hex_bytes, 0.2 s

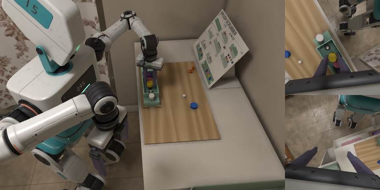R -104 642 349, 0 100 0, 42 0 91, 128. L 21 844 873, 0 100 0, -94 0 33, 36. Base. Camera 926, -2 73 68, 100 2 0

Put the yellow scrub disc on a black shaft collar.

8008008008008008000008067F3837800800800FF5800800800
